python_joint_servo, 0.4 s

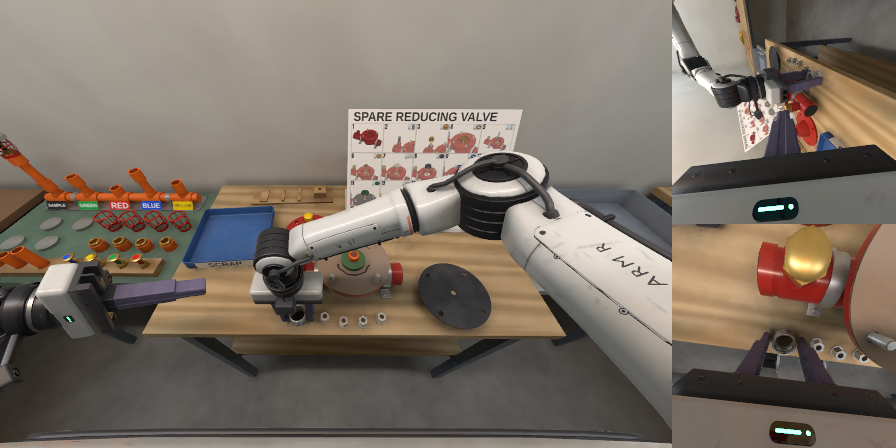R joints 85 -6 -111 88 -94 70 -84, 345 91 23, 0 0 -100, 0 -100 0, 52. L joints 103 109 -128 123 -31 46 -6, 333 247 191, 35 -86 -37, -14 34 -93, 0. Torso joints 397. Base. Head 0 48. Camera 149 0 565, 67 0 -74, 0 -100 0
right.servo_j([1.482, -0.105, -1.935, 1.536, -1.648, 1.216, -1.470])
right.gripper.move(0.052)
left.servo_j([1.797, 1.898, -2.233, 2.141, -0.533, 0.811, -0.102])
left.gripper.move(0.000)
torso.move(0.397)
base.move(0.000, 0.000, 0.000)
head.move(0.001, 0.837)

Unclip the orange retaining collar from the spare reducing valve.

right.servo_j([1.498, -0.100, -1.921, 1.550, -1.636, 1.229, -1.467])
